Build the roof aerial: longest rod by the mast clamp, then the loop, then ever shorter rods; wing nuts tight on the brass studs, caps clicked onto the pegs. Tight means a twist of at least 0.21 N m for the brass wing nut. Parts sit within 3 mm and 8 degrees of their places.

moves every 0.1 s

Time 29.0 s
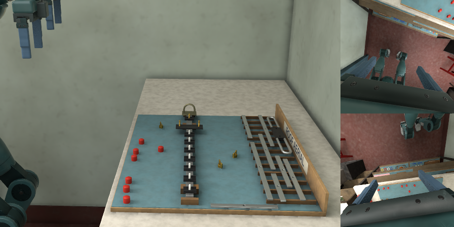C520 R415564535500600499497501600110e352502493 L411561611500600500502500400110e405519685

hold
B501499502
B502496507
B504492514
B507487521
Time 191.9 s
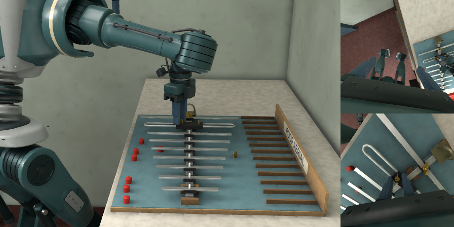C520 R509629581500600500556500583020e515558509 L445561634500600500581500442110e382519674

hold
hold
hold
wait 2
R500500500500515500500
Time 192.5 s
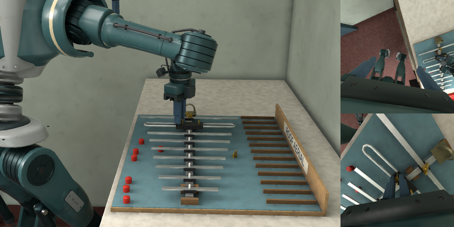C520 R509629581500600500556500583011e515558509 L445561634500600500581500442110e382519674

R500500500500531500500
R500500500500544500500
R500500500500552500500
R500500500500556500500
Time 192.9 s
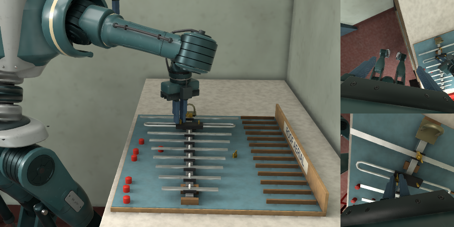C520 R509629581500600500592500539011e515559508 L445561634500600500581500442110e382519674

R500500500500557500500
R500500500500557500500
R500500499500557500500
R500500499500556501500
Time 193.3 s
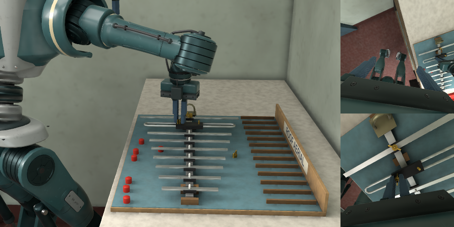C520 R509629581500600500595500470011e515559508 L445561634500600500581500442110e382519674

R499500499499556501500
R499501499499557501500e501498501
R499500500499557500500
R499500500500557500500
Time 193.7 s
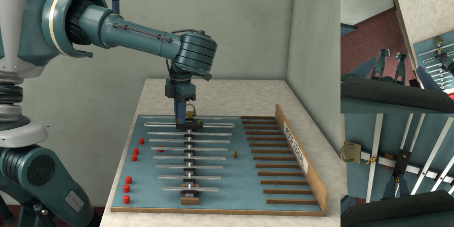C520 R510629581500600500534500406011e515559508 L445561634500600500581500442110e382519674

R499500500500557500500
R499500500500557501500
R499500500500557501500
R499501500500557500500
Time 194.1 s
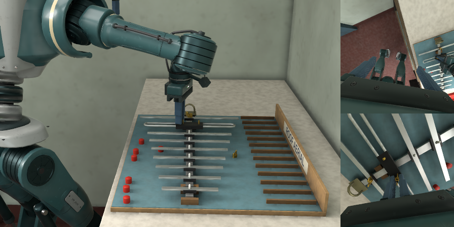C520 R510629581500600500465500406011e515559508 L445561634500600500581500442110e382519674

R499501500500555500500
R499500500500549501500
R499500500500539501500
R499500500500523501500
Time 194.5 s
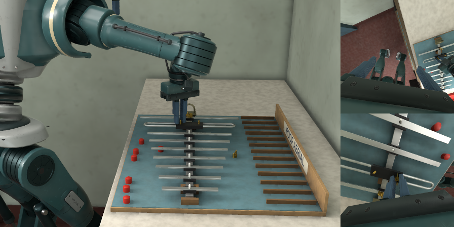C520 R509629581501600500411501455011e515560508 L445561634500600500581500442110e382519674

hold
hold
R499500500500500500500
hold
hold
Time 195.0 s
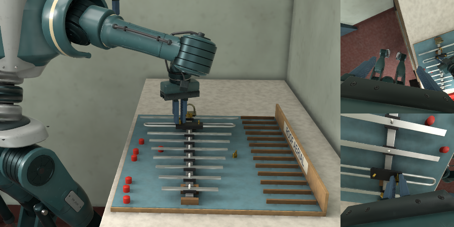C520 R509629581501600500405501467011e515560508 L445561634500600500581500442110e382519674

R499500500500484500523
R500500500500466500500
R500500500500451500500
R501500500500443500500
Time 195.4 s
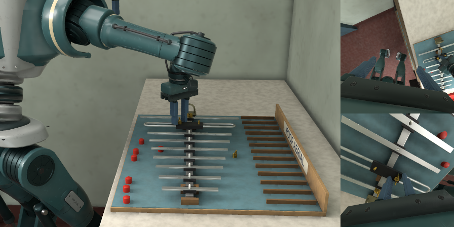C520 R509629581500600500426501433032e515560508 L445561634500600500581500442110e382519674

R501500500500439500500
R500500500500438500500
R500500500500438500500
R500500501500438500500
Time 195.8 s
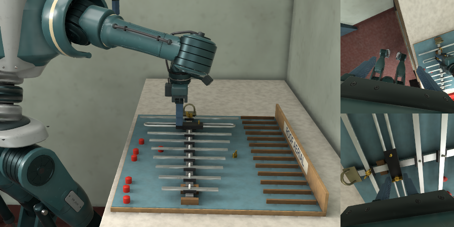C520 R509629581500600500505500400034e515560508 L445561634500600500581500442110e382519674

R500500501501438500500e501497501
R500500500501438500500
R501500499501438499500
R500500500500438499500
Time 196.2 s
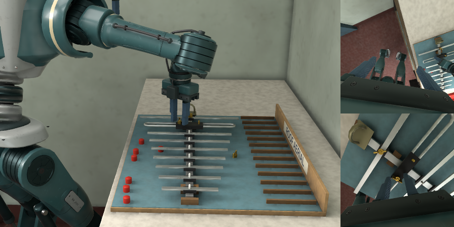C520 R509629581499600500573501432034e515559508 L445561634500600500581500442110e382519674

R500500500500438500500
R500500501500438500500
R500500500500438500500
R500500500500438500500
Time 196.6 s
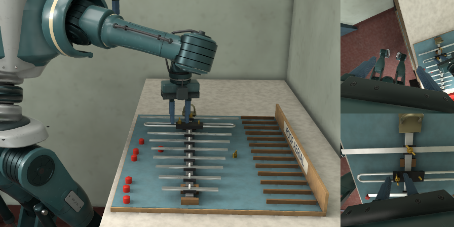C520 R509629581500600500599500514034e515559509 L445561634500600500581500442110e382519674

R500500500500438500500
R500500500501438500500
R500500500501438500500
R500500500500438500500
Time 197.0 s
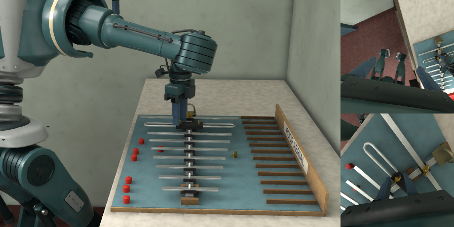C520 R509629581500600500542500591034e515559508 L445561634500600500581500442110e382519674

R500500500500438500500
R500500500500438500500
R500500500500438500500e501497500
R499500500500438500500
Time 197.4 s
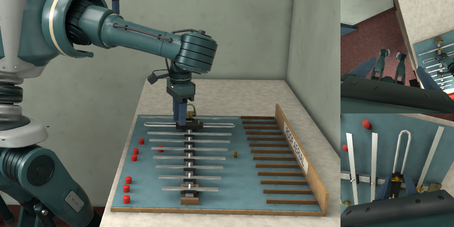C520 R509629581500600500456500590034e515558509 L445561634500600500581500442110e382519674

R500500500500438500500
R500500500500439500500
R500500500501446500500
R500500500501457500466
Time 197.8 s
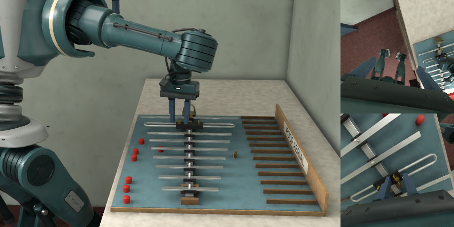C520 R509629581500600500404500526034e516558509 L445561634500600500581500442110e382519674

R500500500500475499500
R500500500
R500500500500499500500
hold
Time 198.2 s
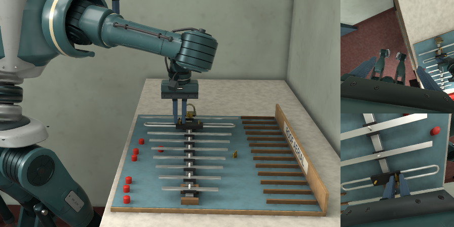C520 R509629581501600500400501504012e516558509 L445561634500600500581500442110e382519674

hold
hold
hold
R499500500500516500500
R499500500500533500500
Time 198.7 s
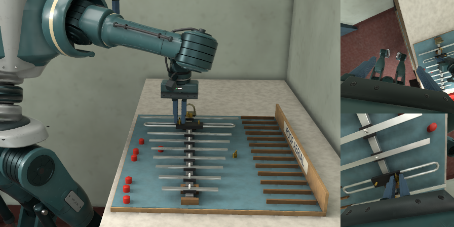C520 R509629581501600500402501519012e516558509 L445561634500600500581500442110e382519674

R499500500500548501500
R499500500500557501500
R499500500500561501500
R499500500500562501500
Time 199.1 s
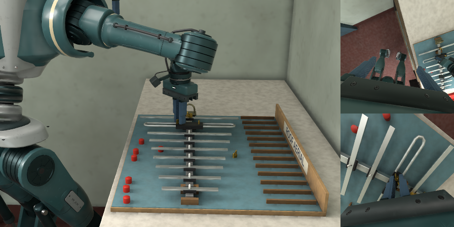C520 R510629581501600500436501577012e515558509 L445561634500600500581500442110e382519674

R499500500500562501500e501497502
R499500500500563501500
R499500500500563501500
R499500501500562500500
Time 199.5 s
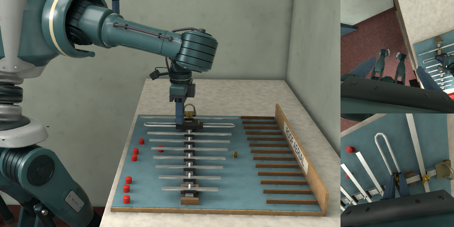C520 R509629581500600500520500598012e516558509 L445561634500600500581500442110e382519674

R499500501500562500500
R500500500500562500500
R500500500500562501500
R500501500500562500500
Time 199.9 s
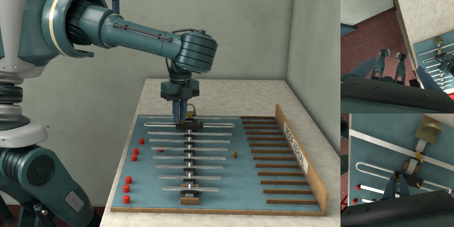C520 R509629581500600500593500537011e515558509 L445561634500600500581500442110e382519673

R500501500500562500500
R500501500500562500500
R500501500500562501500
R500501499500562501500
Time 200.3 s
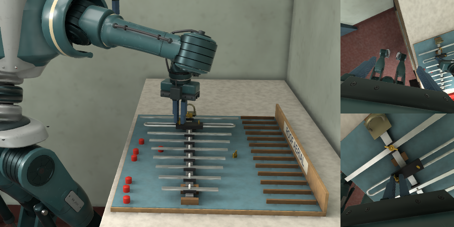C520 R509629581500600501587500451011e515559508 L445561634500600500581500442110e382519673

R499501499499562501500
R499501500499562500500
R499501500499562500500
R499501500500562501500
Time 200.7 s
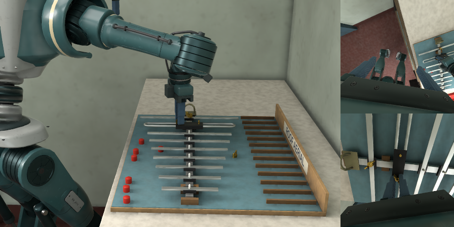C520 R510630581501600500528500404011e515560508 L445561634500600500581500442110e382519674

R499501500500562501500
R499501500500562501500e501497502
R499501500500562501500
R499501500500561501500
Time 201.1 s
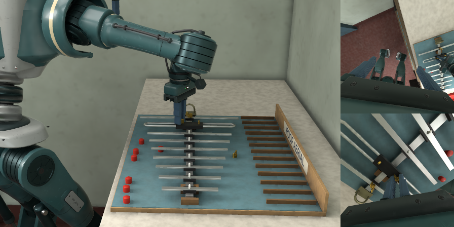C520 R510630581501600501443501418011e515559508 L445561634500600500581500442110e382519673

R499501500500553501500
R499501501500543501500
R499501501500525501500
R499501501500510500500
